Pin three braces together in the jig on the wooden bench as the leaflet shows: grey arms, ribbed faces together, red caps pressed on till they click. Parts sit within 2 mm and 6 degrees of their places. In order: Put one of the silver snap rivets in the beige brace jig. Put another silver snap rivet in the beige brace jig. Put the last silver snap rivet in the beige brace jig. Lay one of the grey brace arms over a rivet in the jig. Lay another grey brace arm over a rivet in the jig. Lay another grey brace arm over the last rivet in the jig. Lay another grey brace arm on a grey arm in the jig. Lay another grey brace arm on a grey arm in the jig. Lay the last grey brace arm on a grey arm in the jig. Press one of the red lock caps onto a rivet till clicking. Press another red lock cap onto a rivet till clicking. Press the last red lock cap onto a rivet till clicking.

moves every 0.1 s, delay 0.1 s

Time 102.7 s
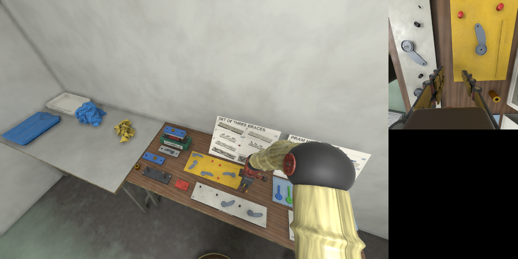C548 R568726341500600500536500593044e559569280

R488505551501502500500
R491509539
R495511523502501501500
R498509509502501501500
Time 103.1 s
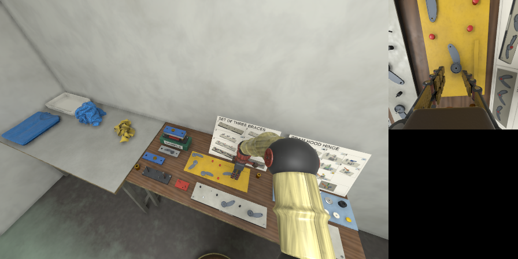C548 R564730361500600500538500593044e556579291

R500505500
hold
hold
hold
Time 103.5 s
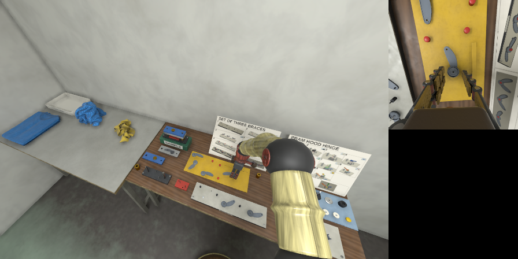C548 R564732362499600501538499592044e556583294

hold
R500501499
R500504499
R500508498
R500509498500500500460
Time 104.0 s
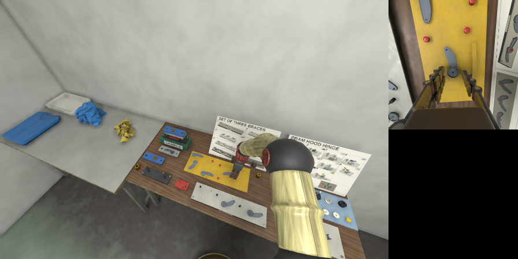C548 R564733362499600501538499592044e556583294

R500506499500500500460
R500502500500500500460
R500499499
hold
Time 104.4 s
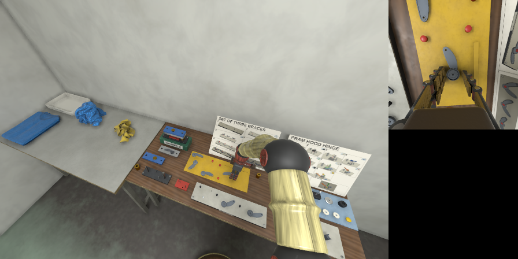C548 R563737362499600501538500592044e556586295

R500498498501500500460
R500498499
hold
hold
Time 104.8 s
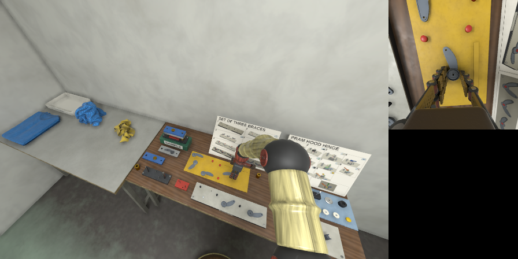C548 R563737362499600501538499592032e556586295

hold
hold
R500496498
R500492498
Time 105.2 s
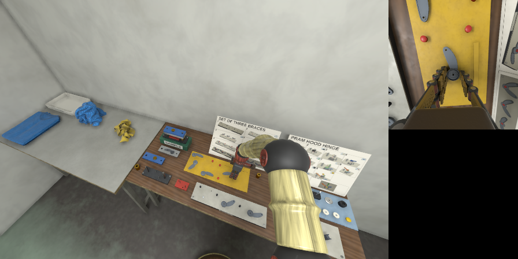C548 R563737362499600501538499592032e556586295

R498487497500503500500
R494482495500508500500
R488479490500515500500
R482477487500522500500
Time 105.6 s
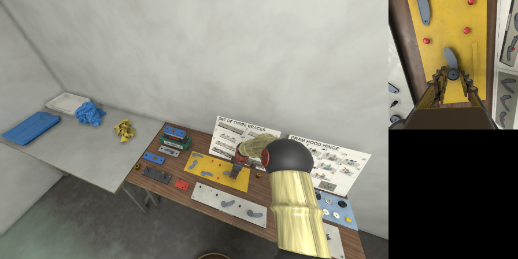C548 R562733361499600501543499590032e555582293

R477479482499530500500
R473483480499535500500
R471490479499537501500
R471494478500538501500
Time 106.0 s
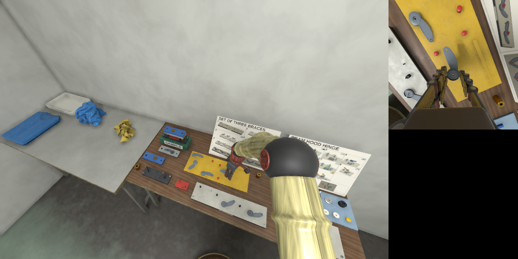C548 R553724355500600502576499565032e549574287

R471497478500538501500
R470497479500538501500
R471498478499539501500
R471498479500539501500
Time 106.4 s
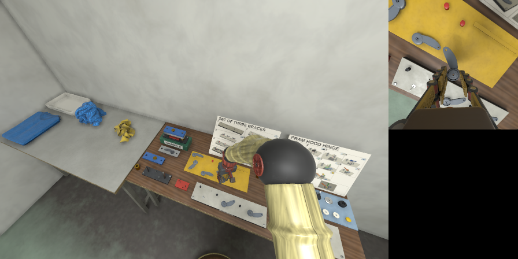C548 R540723346500600502599500514031e542569283

R471499478500538501500
R470498478500538501500
R471498478500539501500
R471498479500538501500
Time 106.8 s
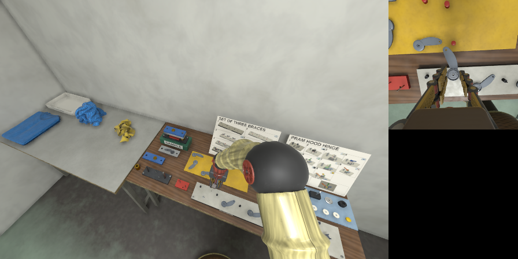C548 R528723337500600502591501458031e535567278

R472498480500536501500
R474498480500534501500
R480498484500528501500
R485499488500521501500
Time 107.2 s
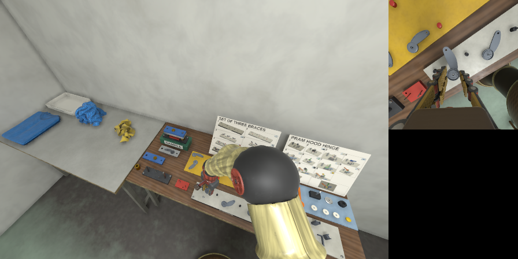C548 R516723329500600502556502417031e529564274

R491499493500512501500
R496498496500506500500
hold
hold
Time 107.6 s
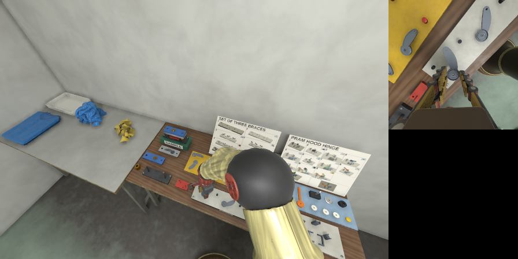C548 R511723326500600502537502407031e526564273

hold
R500501499
R500504499499500500500
R500507499
R500508499
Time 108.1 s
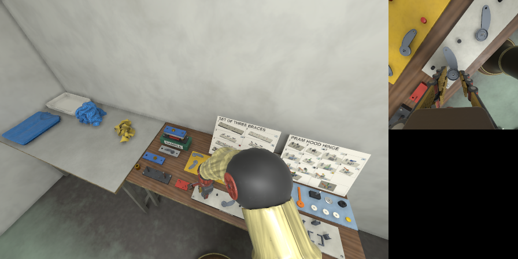C548 R511725326500600501537501407031e526565274

R500508498
R500505498
R500504498
R500504498
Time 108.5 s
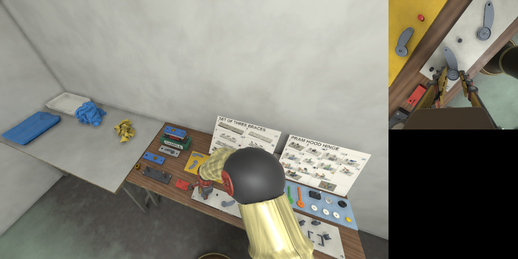C548 R511728326500600501536501407031e525567276

R501505499
R501507499
R500509499
R500509499
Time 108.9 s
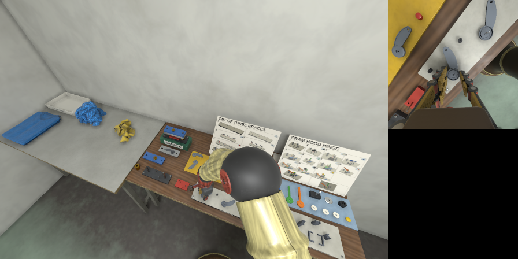C548 R511731326500600501537500407031e525570278

R500506498
R500503498
hold
hold
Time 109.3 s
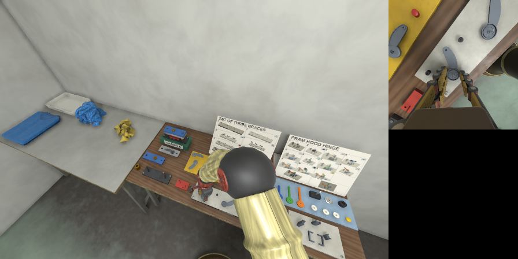C548 R511735326500600501537501407031e524572279

R501499499500500500512
hold
hold
hold
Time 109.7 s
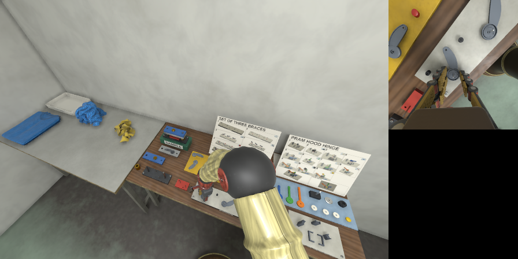C548 R511735326500600501537501407031e525572280

hold
R500499499
hold
hold
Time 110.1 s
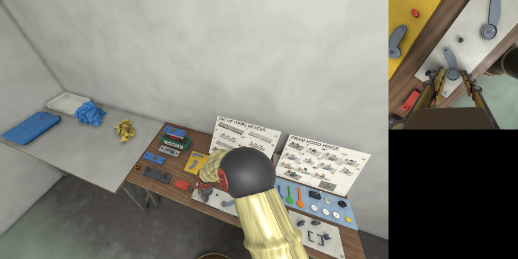C548 R511735326500600501537501407043e524572280

R500496499
R500492499
R499487501
R499482504
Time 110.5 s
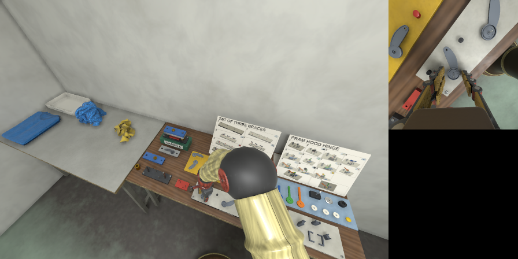C548 R511733326500600501537501407044e525571279

R498482514500502500500
R495485530500505501500
R492490543499507501500
R491494552499508501500
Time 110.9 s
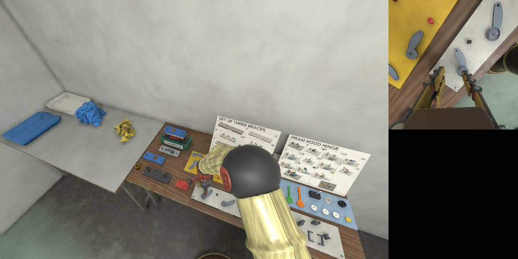C548 R509727336499600501532501405044e525569279

R490498556500508502500
R490498556501508502500
R490498555501509502500
R490497556501509502500
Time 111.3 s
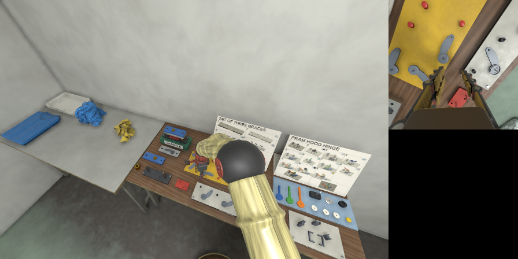C548 R505726359497600499520500402044e525578289

R490498556501509502500
R490499556501508502500
R490500555501508502500
R490501554501508502500
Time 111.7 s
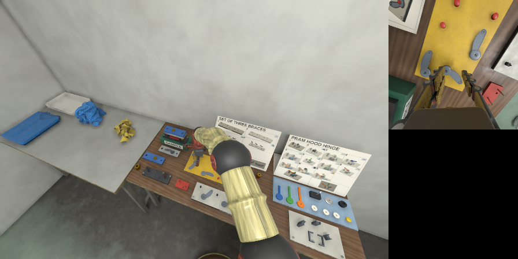C548 R501726384495600499508499400044e524592300

R492505545502507501500
R494509532502505501500
R497510518502503501500
R499507507
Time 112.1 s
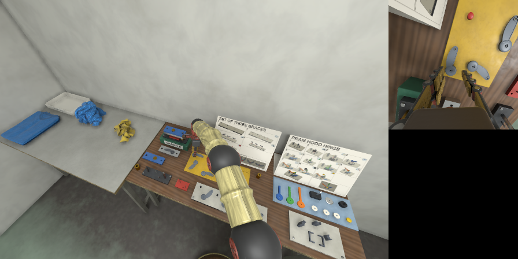C548 R497730401493600500499499400044e523610308

R500503500
R500500498
hold
hold
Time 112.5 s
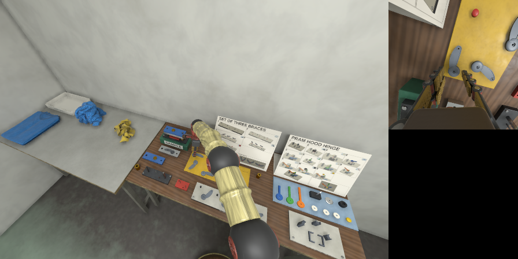C548 R497732403493600501498501400044e523614310

R500502498
R500505497
R500507496
R500507497500500500460
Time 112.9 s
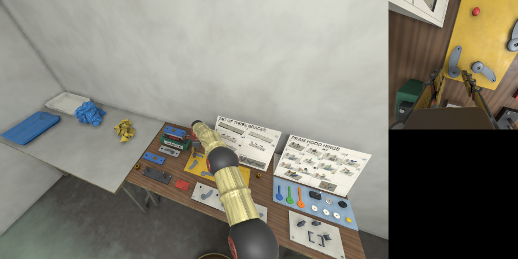C548 R497734403493600501498501400044e523615310

R501505498500500500460
R501502499500500500460
hold
R500498498500500500460
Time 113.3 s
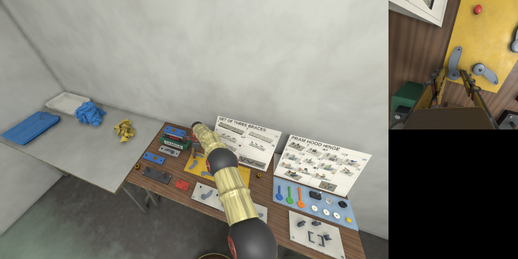C548 R497736403493600501498500400038e523617311

hold
hold
hold
hold
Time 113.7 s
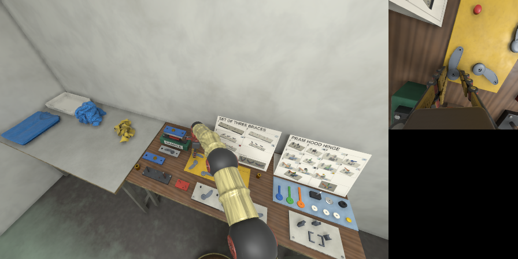C548 R497736403493600500498500400032e523617311

hold
hold
hold
R500498497
hold
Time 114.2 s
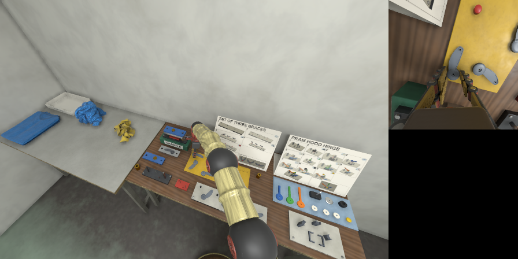C548 R497736403493600500498500400031e523617311

hold
hold
R501495498
R501492497
R501487494501497500500
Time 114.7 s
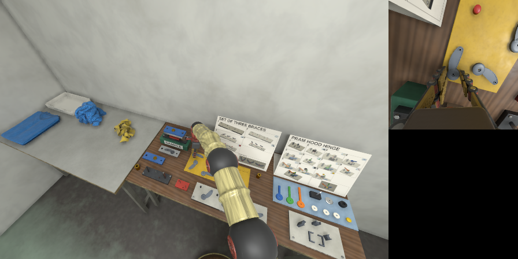C548 R497736402493600500498500400031e523617310

R502483488501492500500
R504480478500485499500
R506480469499477499500
R507483460500469499500
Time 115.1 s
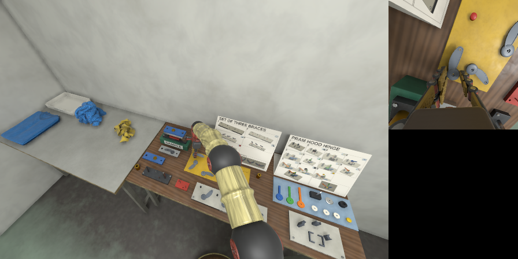C548 R498731397493600501510501401031e523607307

R508488453500464499500
R508493450499462498500
R509496450499461498500
R509498450500461499500
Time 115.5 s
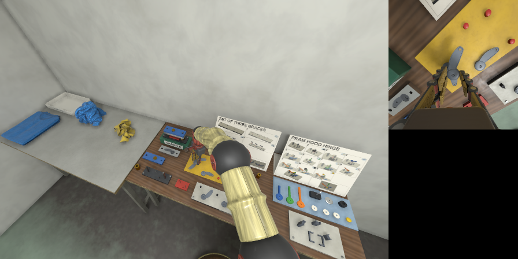C548 R501726380495600499557502418031e524591299

R509498449500461499500
R509498449500461499500
R509498450500461499500
R509498450500461499500
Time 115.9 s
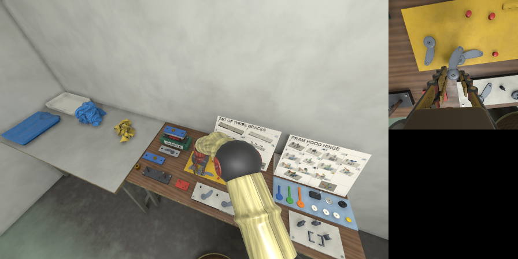C548 R505726358498600499593501463031e524580289

R509499450500461499500
R508500451500462500500
R507500455500465500500
R506500464500472500500
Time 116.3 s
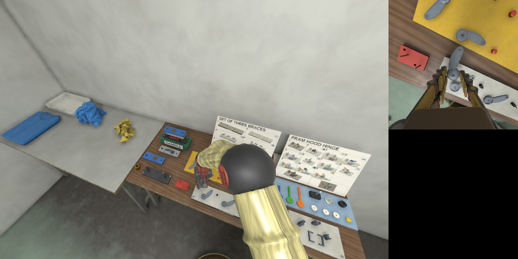C548 R509726338500600500598500520031e525571280

R505501473500479500500
R504502484500487500500
R502501492500494500500
hold
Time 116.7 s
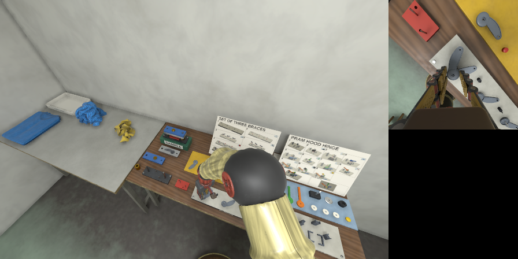C548 R511727327500600500586500551031e526568276

R500498498
hold
hold
R500499498
R500500499500500501500
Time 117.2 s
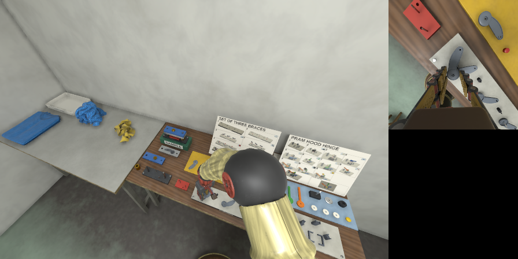C548 R511728326500600500585500552031e526567275

R500501499
R501502499
R501502498
R500503498
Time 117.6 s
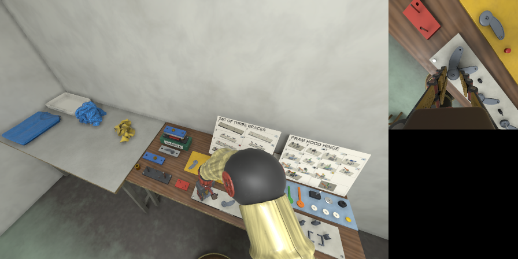C548 R511729326499600500585501552031e526568276

R500503498
R500504498
R500504499
R500504499
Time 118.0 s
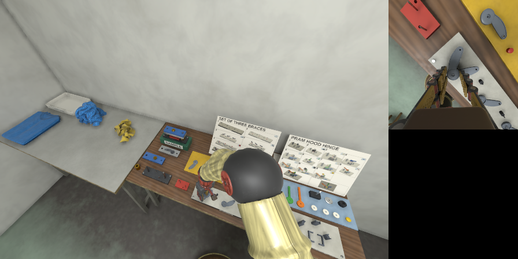C548 R511731326499600500585501552031e526570277

R500503499
R500501498
hold
hold
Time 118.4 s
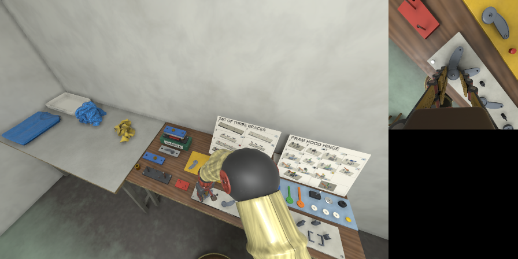C548 R511733326499600500585500552031e525571278

R501499499500500500512
hold
hold
hold
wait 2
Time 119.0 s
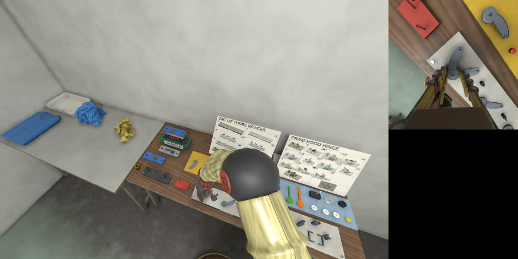C548 R511733326499600500585500552036e525571278

hold
hold
R500497499
R500494499
R499490501500501500500
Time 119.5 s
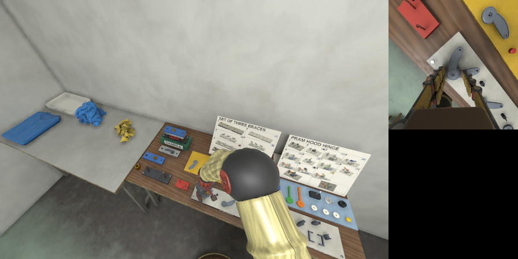C548 R511733326499600500585500552044e525571278

R498486510501506500500
R496485522501511500500
R492487538501519501500
R490492550502525501500
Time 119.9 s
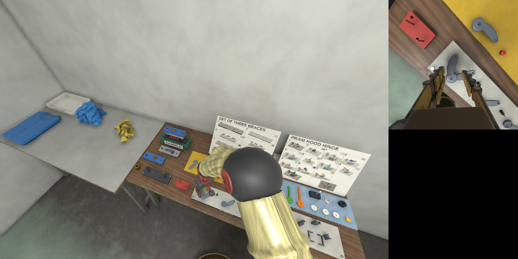C548 R510728333499600501591500541044e526569278

R489496557502528501500
R488498558502529501500
R488498558503529500500
R488498556503529500500
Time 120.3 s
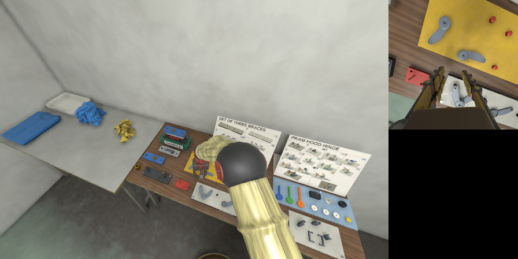C548 R505727357499600503600501500044e524577286

R488499555503529500500
R490502553504527499500
R492506541503521499500
R494509527503514500500
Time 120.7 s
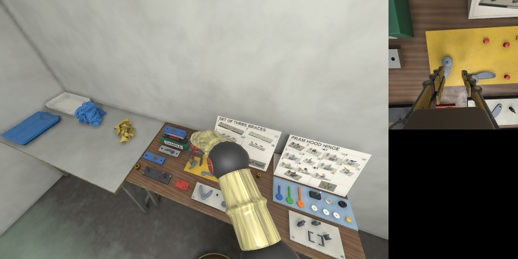C548 R500728381502600506592501460044e521589296

R497509513502507500500
R499506503
R500502498
Re499502505
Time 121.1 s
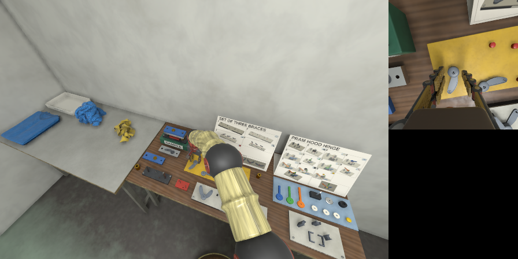C548 R499732386503600507588501452044e520597301

hold
hold
R501502499
R501505498
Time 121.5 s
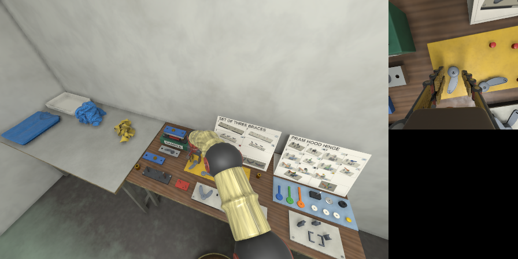C548 R499732386503600507588501452044e519597301

R501508498
R500508499501500500460
R500505498501500500460
R500501498500500501460
